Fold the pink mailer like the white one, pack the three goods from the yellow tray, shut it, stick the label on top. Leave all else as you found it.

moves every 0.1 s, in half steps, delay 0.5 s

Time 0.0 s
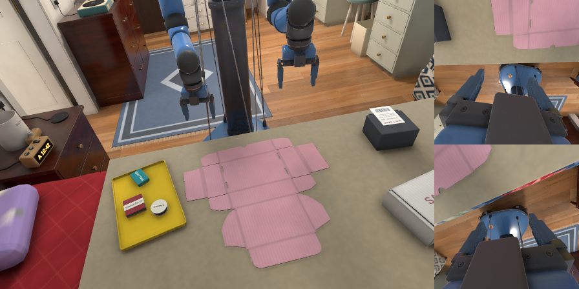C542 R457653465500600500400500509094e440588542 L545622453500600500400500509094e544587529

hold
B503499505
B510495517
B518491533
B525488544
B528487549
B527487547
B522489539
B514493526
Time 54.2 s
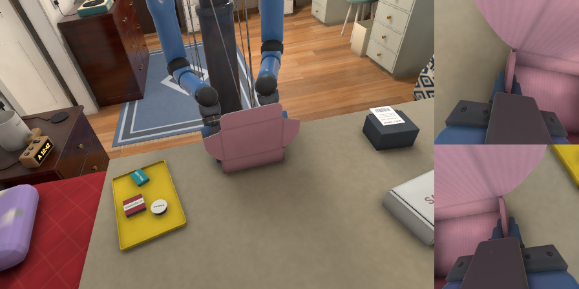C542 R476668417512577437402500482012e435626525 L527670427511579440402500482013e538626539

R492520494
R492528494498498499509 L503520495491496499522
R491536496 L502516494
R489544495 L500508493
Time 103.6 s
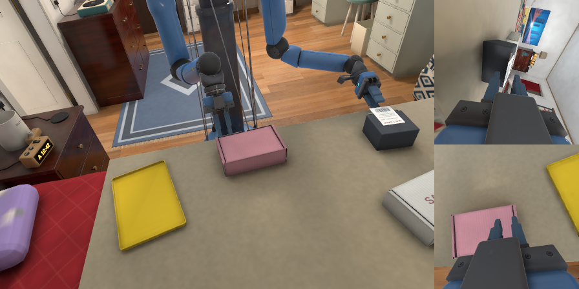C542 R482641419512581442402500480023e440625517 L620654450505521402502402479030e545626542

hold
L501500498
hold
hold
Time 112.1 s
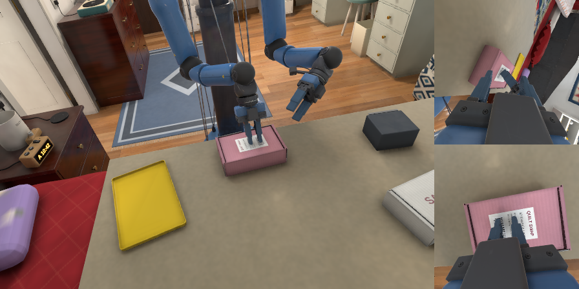C542 R506656424508591459402500481022e452621508 L539638434437550441463414466060e542626538

R416430519469500492500
R420438516470500494500
R450464508482500497500
hold
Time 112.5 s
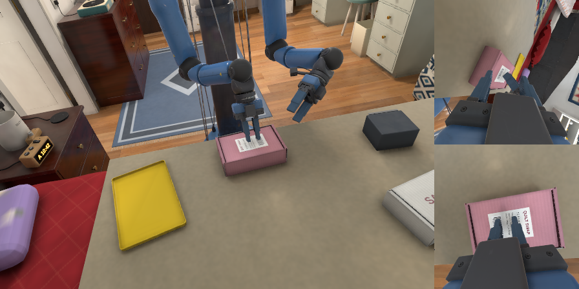C542 R503649424510587452402500480023e447623513 L539639433437550441463413466060e542626538

hold
hold
R499498502
hold
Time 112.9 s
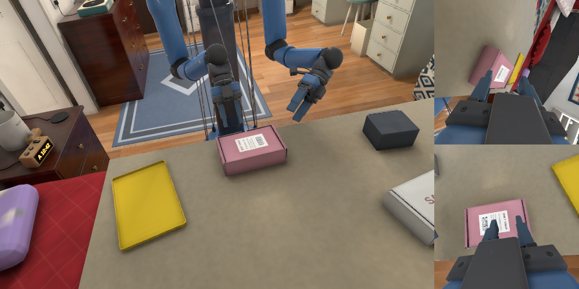C542 R486635428514575435402500480054e436626525 L539638433436550441463413466060e542626538

hold
hold
hold
hold
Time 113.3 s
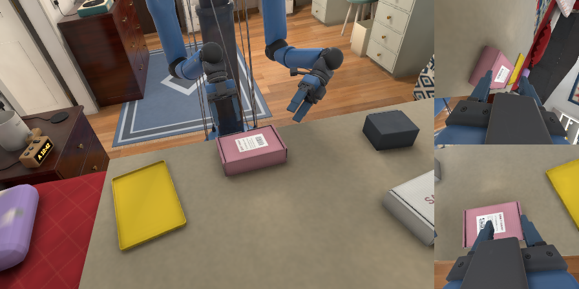C542 R485634428513574434402500480060e436626525 L539639433436550441463413466060e542626538

R500500500
hold
hold
hold
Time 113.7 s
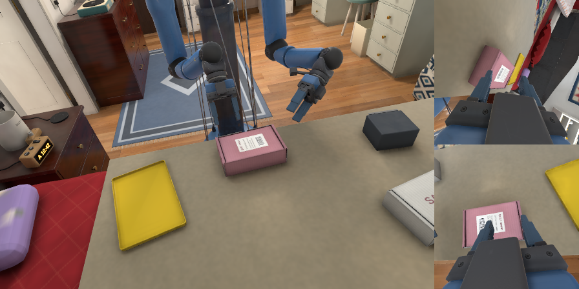C542 R485634428513574434402500480060e436626525 L539639433436550441463413466060e542626538

hold
hold
hold
hold
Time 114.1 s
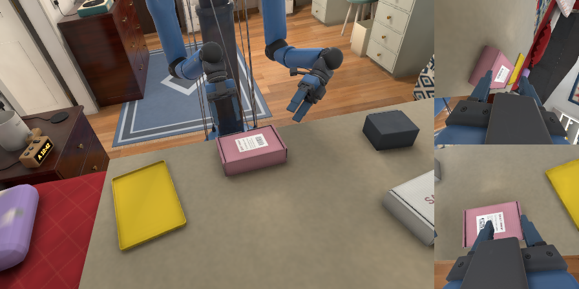C542 R485634428513574434402500480060e436626525 L539639433436550441463413466060e542626538

hold
hold
hold
hold
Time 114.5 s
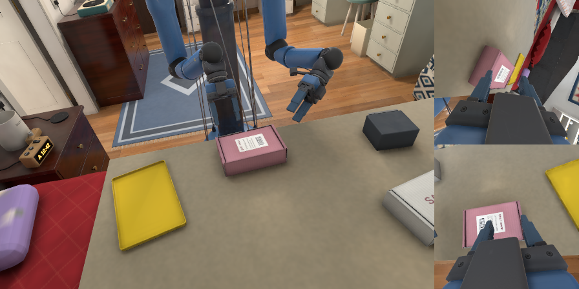C542 R485634428513574434402500480060e436626525 L539639433436550441463413466060e542626538

done
